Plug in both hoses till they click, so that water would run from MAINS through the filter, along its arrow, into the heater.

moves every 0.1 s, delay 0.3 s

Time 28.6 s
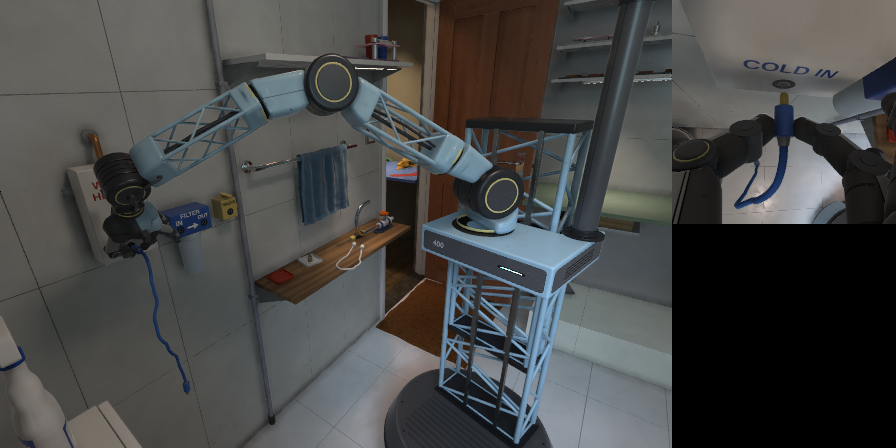C521 R366590454462576553564481574012t500481675i530596676m500517677r470594676e495499455

R496500503
R495500504
R496500504
R496500504
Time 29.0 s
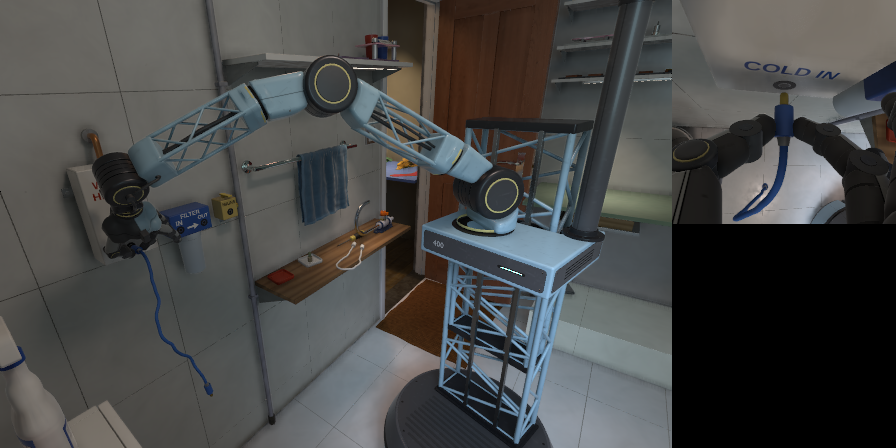C521 R365590454463576553564480574012t500481675i530596676m500517677r470594676e494500455

R495500504
R495499504
R494499505
R494499507
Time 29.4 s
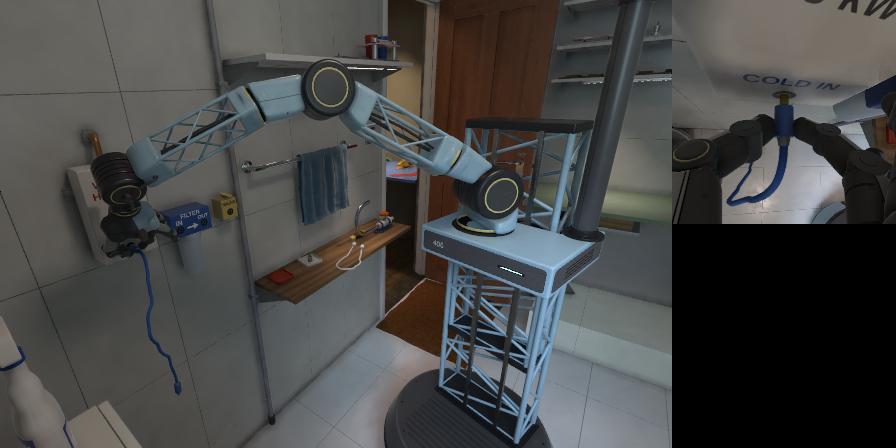C521 R363590456463577553564480574012t500481675i530596676m500517677r470594676e493502456

R494500508
R494499509
R493500510500500501500
hold
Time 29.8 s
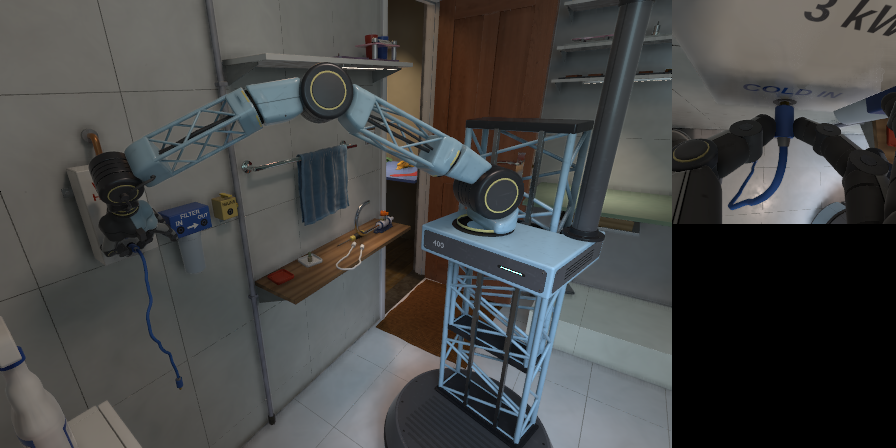C521 R362590457463577552564480574012t500481675i530596676m500517677r470594676e492503456

R494500509
R495499508
hold
R496499506
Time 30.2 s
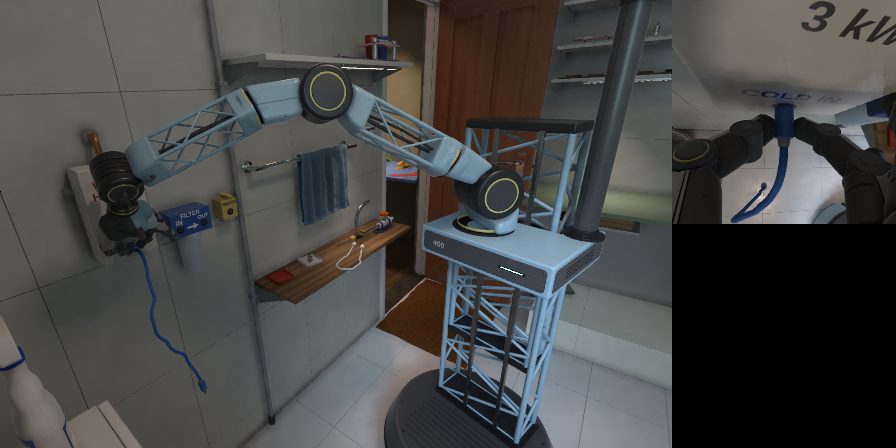C521 R361590458463577552564480574012t500481675i530596676m500517677r470594676e492504457

hold
R497499505
R499499503
R500499502
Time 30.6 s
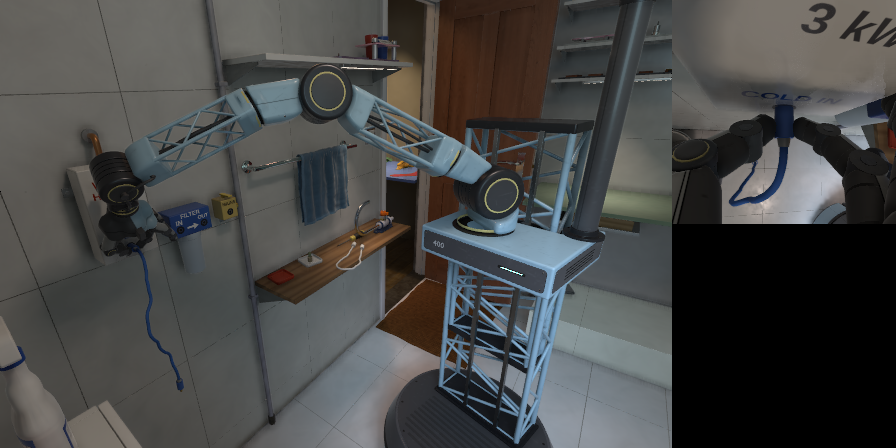C521 R361590458463577552564481575012t500481675i530596676m500517677r470594676e492504457

R500499501
hold
hold
R500499501
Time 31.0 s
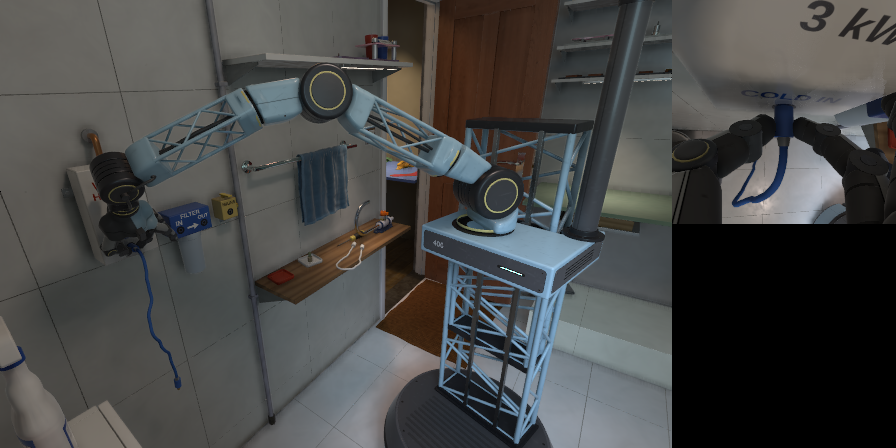C521 R361590458462576552564481574012t500481675i530596676m500517677r470594676e492503457

hold
R501499499
R502499498
R501499499
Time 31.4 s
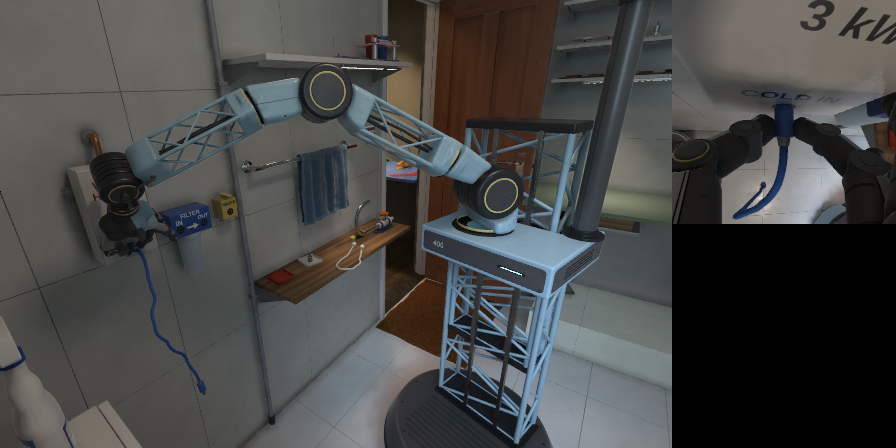C521 R361590458462576552564481574012t500481675i530596676m500517677r470594676e492503457

hold
hold
hold
hold
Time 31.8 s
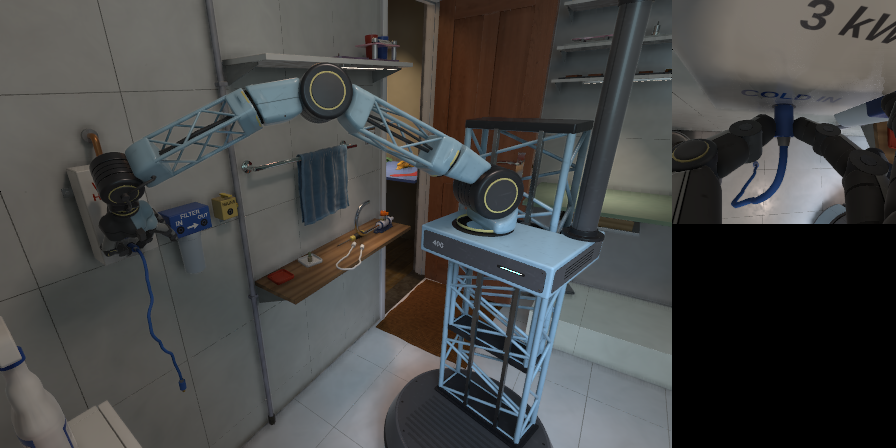C521 R361590458462576553564481574012t500481675i530596676m500517677r470594676e492503457

hold
hold
hold
Rt500512496m500480492
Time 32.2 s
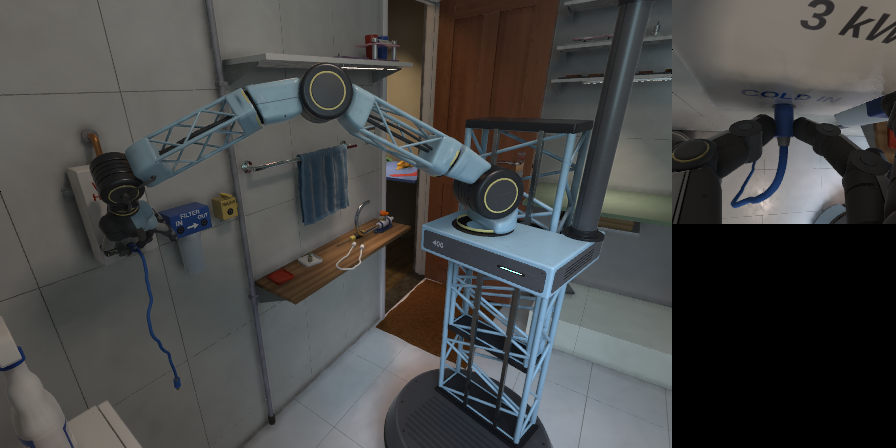C521 R361590458462576553564481574012t500481675i530596676m500517677r470594676e492503456

Rt500503499m500495498
Rt500499500m500501500
hold
Rt500499499
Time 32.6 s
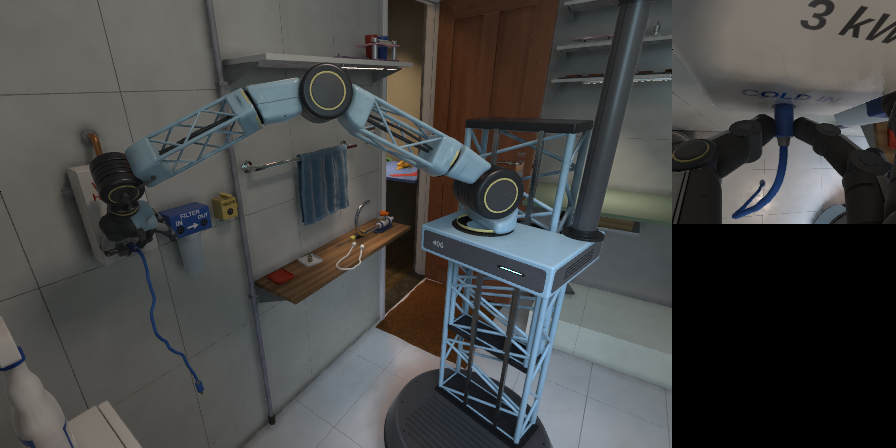C521 R361590458462576553564481574013t500481675i530596676m500517678r470594676e492503456

Rm500500499
Rt500496500i500504498m500504500r500504498
Rt500492501i500514493m500509500r500513493
Rt500489501i500520488m500511500r500516491
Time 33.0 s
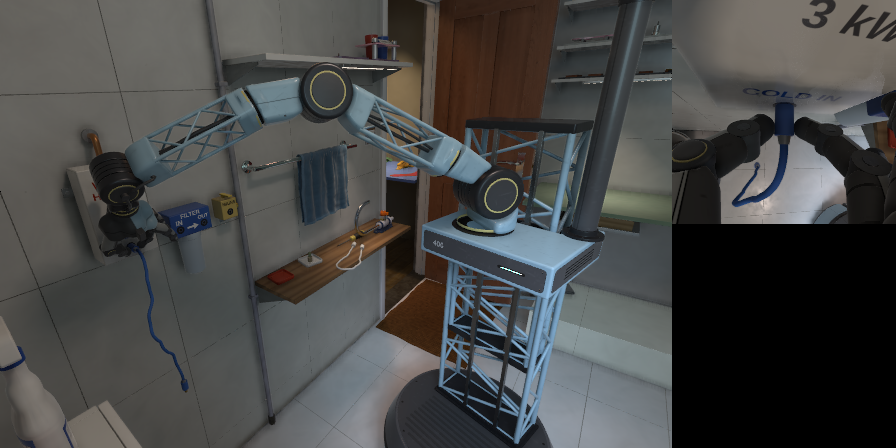C521 R361590458462576552564481574017t500479675i530596676m500519678r470594676e492503456

Rt500489501i500519488m500510500r500520488
Ri500514490m500506500
Rt500496500i500509493r500509494
Ri500505495r500508494
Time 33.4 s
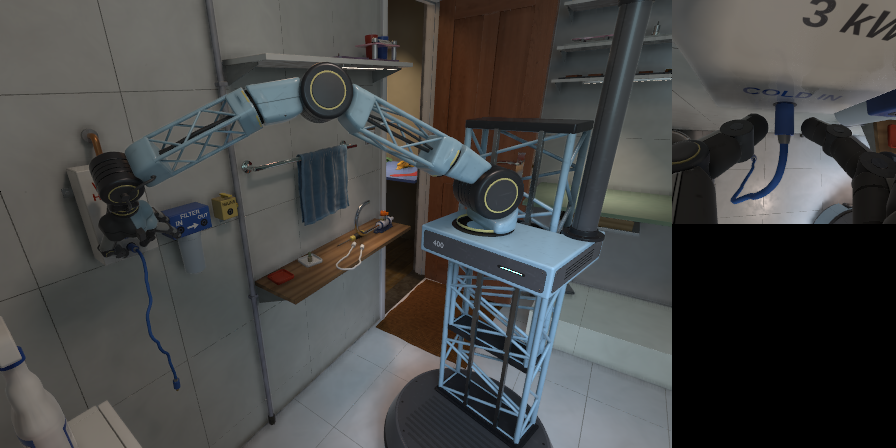C521 R361590457462576552564481574034t500471676i530611667m500528678r470608669e492503456

Ri500503497
Ri500502498
Ri500502499r500501499
R501499500
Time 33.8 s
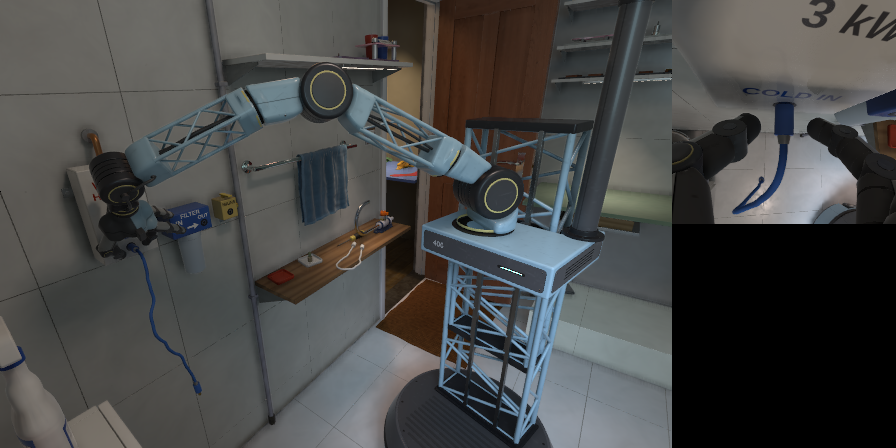C521 R361590458462576552564481574043t500466676i530622659m500532678r470622659e492503456

R501497499
R502494497e503496495
R504490494
R507484491
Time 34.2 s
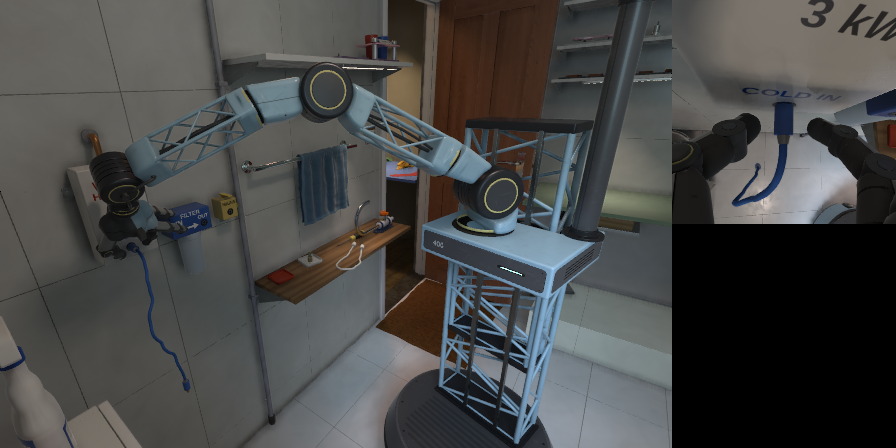C521 R361590458462576552564481574043t500466676i530625657m500533678r470624657e492503456

R512479489498502500500
R520478491496506502500
R534483500493513506500
R546492508490518509500
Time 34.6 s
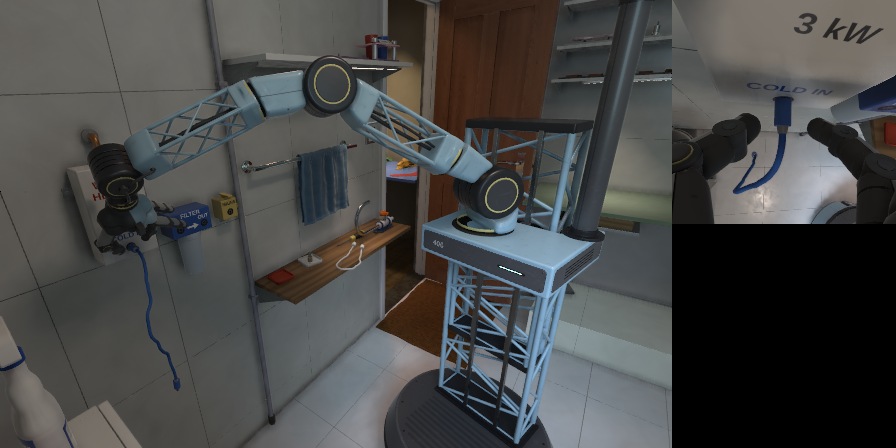C521 R364585455462576552564481574043t500466676i530625657m500533678r470624657e494500455

R549499514488520511500
R548505516488521512500
R546508516488521513500
R545511516488521513500
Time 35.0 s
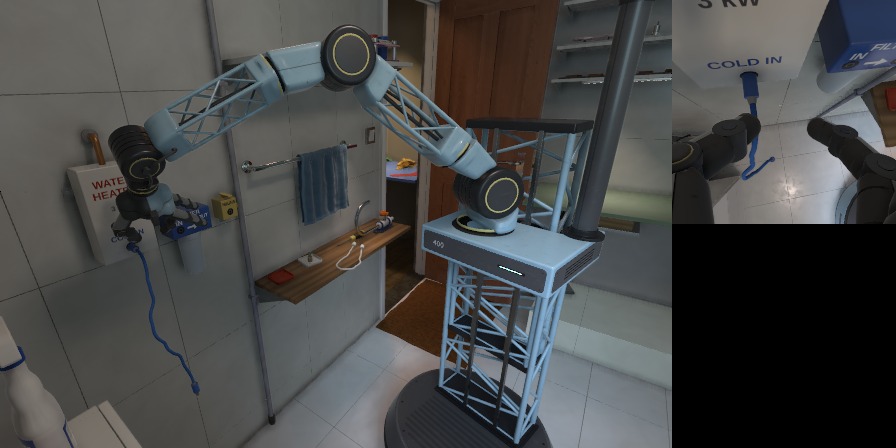C521 R379579455464579550579497561043t500466676i530625657m500533678r470624657e504486456

R541515515488520513500e528478498
R535520513487520513500
R529525510486519512500
R524530509486518511500
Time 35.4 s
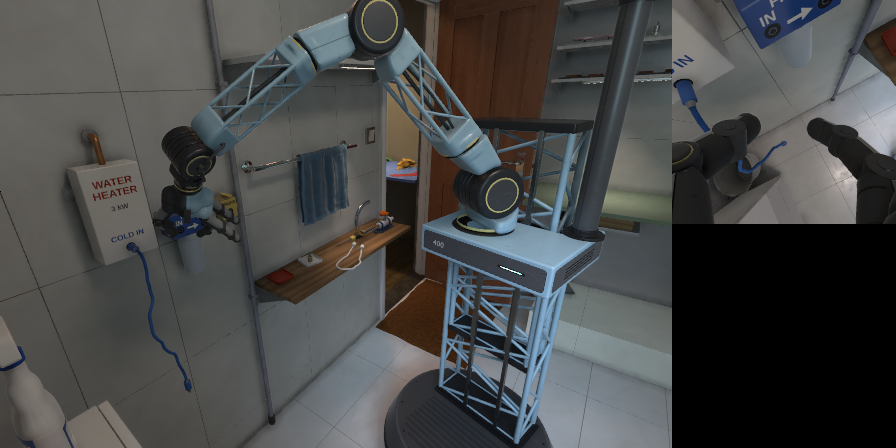C521 R399583463462580546592525532043t500466676i530625657m500533678r470624657e519471459

R519536507485517511500
R514540504484516510500
R510544503482515508500
R506549502481514507500
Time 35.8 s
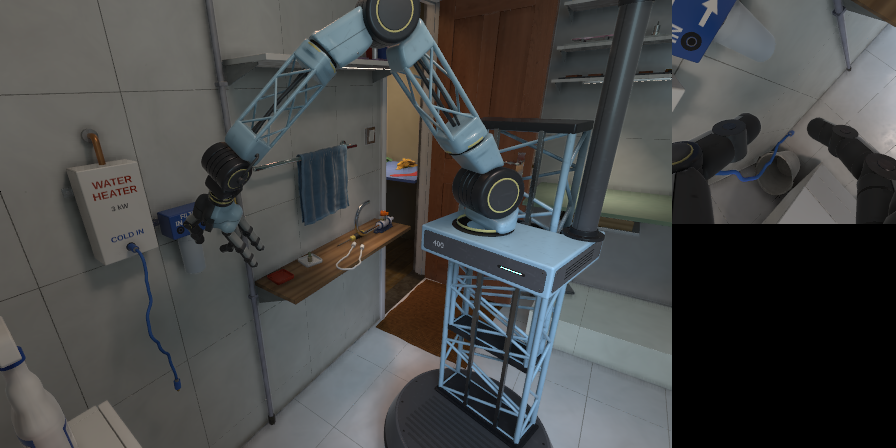C521 R412598467458582539588547495043t500466676i530625657m500533678r470624657e527466457

R502553501479514507500
R499555499478513506500
R495557498477511504500
R493557498477510503500
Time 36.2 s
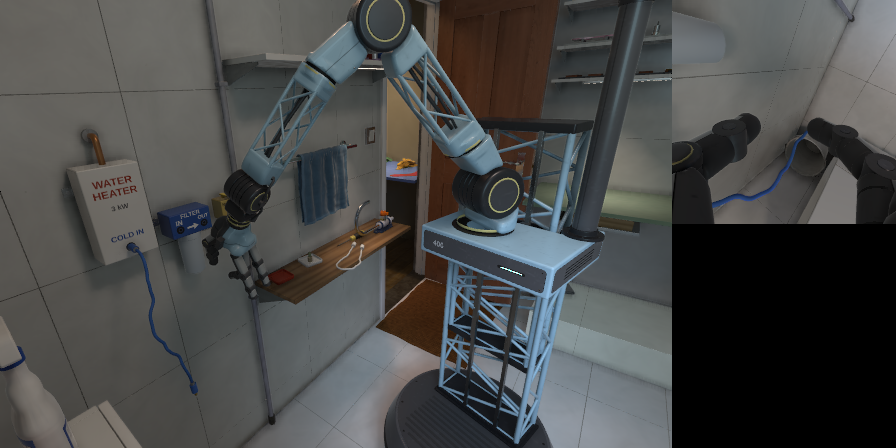C521 R414616468456586527579551466043t500466676i530625657m500533678r470624657e523469455

R492555498477509502500
R492552498477508501500
R492553498476508501500e464539548
R492556498476508500500e465546547
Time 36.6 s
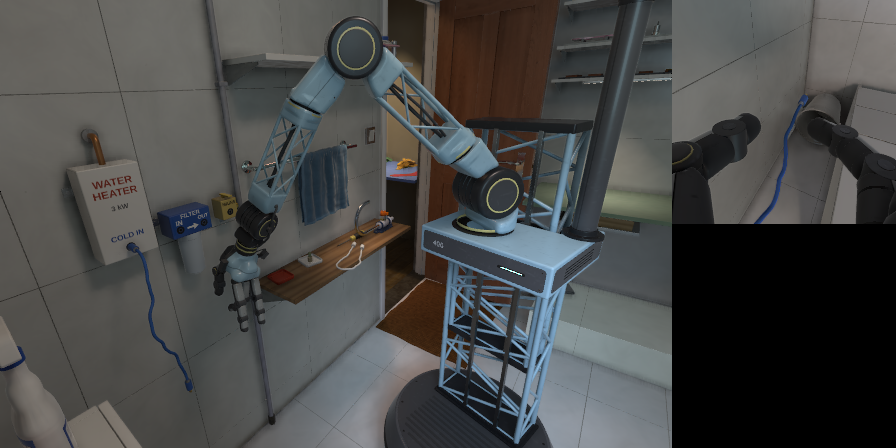C521 R412641466454589506567539437043t500466676i530625657m500533678r470624657e509481457

R493550496478507499500e471546553
R494539499481506499500e479541555
R496527500487505500500
R497518499493504501500
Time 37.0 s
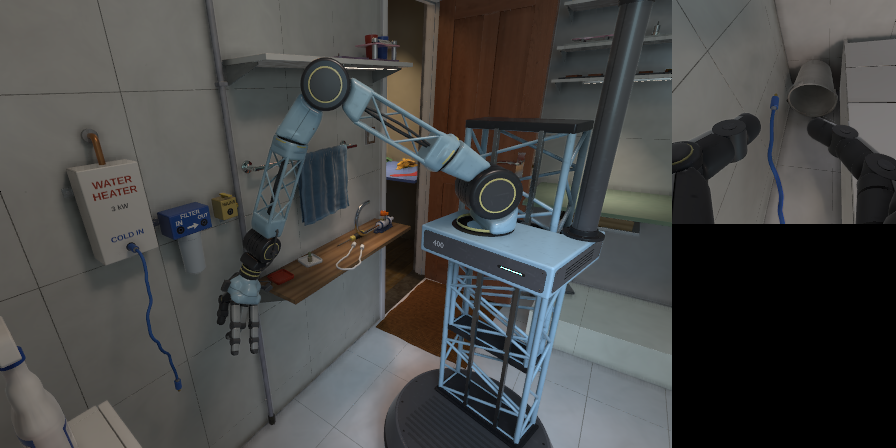C521 R409664464454587482558514419043t500466676i530625657m500533678r470624657e493498475

R498509498
R499503500
hold
hold
